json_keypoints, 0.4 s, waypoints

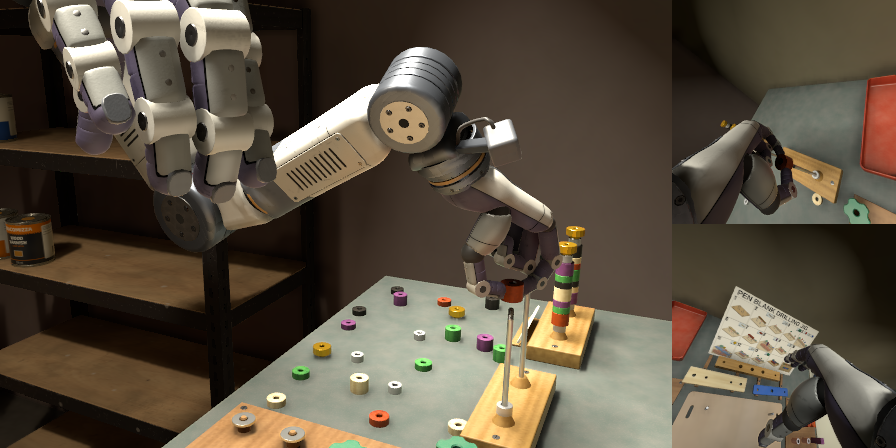R 633 53 356, 0 0 -100, 100 0 0, 96, tips 15 -12 123, 21 106 124, 4 106 125, -13 107 122, -28 104 102. L 563 458 157, 0 0 -100, -36 -93 0, 9, tips 18 -30 106, 18 -62 108, 6 -45 63, -10 -42 56, -22 -42 51. Camera 870 -72 387, -70 67 -25, 69 72 0
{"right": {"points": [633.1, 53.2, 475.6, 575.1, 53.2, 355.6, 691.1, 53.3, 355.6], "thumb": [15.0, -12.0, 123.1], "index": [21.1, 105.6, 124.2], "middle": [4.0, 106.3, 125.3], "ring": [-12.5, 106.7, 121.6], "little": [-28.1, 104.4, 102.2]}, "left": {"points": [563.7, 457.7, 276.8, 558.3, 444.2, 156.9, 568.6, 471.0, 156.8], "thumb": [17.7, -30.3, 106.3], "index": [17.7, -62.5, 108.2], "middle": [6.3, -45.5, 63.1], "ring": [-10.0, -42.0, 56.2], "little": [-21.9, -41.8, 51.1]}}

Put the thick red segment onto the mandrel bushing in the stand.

{"right": {"points": [633.3, 53.1, 475.6, 575.3, 53.1, 355.7, 691.3, 53.2, 355.6]}, "left": {"points": [564.2, 457.7, 268.1, 560.4, 448.1, 148.1, 567.5, 466.8, 148.1], "thumb": [18.0, -33.5, 104.3], "index": [18.8, -56.2, 105.6], "middle": [6.4, -44.7, 63.6], "ring": [-10.5, -41.6, 56.8], "little": [-21.5, -41.9, 50.9]}}
